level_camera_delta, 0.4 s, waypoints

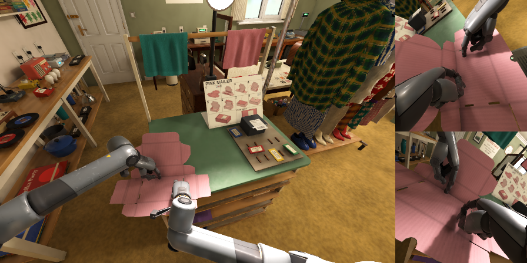R -88 652 280, -11 99 10, -3 -11 99, 0, tips 35 77 95, 30 111 120, 6 40 65, -13 38 60. L -242 621 351, -29 94 -16, -83 -33 -44, 0, tips 36 -78 94, 30 -111 121, 6 -40 65, -13 -38 60. Base. Head -6 43. Camera 1455, 0 68 73, 100 0 0

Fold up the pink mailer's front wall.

R500511501495500498500t500500500i499495502m500500500r500500500 L501479485497497505500t500500499i500507502m500500500r500500500 B500500500 E501500
